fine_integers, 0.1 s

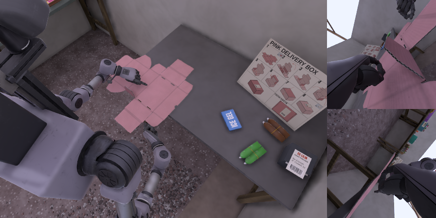R 346 -147 836, 98 11 -16, -14 97 -20, 0, tips 33 78 95, 26 110 122, 5 40 64, -11 37 59, -27 36 54. L 593 68 821, 34 -39 -85, 11 92 -38, 0, tips 33 -78 94, 26 -110 121, 5 -40 64, -11 -37 59, -27 -36 54. Base. Camera -4 -402 1810, 41 22 -88, 36 -93 -6
34574,-14743,83647,-2738,17075,-712,0,3271,7752,9453,2645,11014,12163,500,4006,6386,-1118,3709,5930,-2684,3615,5441,59296,6811,82129,571,27133,-5667,0,3288,-7791,9423,2648,-11037,12122,500,-4011,6423,-1121,-3737,5907,-2685,-3620,5417,0,0,0

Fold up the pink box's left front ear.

33827,-14349,82642,-3455,15740,-1525,0,3277,7721,9483,2613,11011,12166,500,4070,6364,-1098,3712,5921,-2657,3623,5434,58701,6244,81286,-1132,28181,-6175,0,3284,-7786,9420,2649,-11059,12055,500,-4024,6440,-1102,-3741,5898,-2656,-3628,5410,12,-6,1
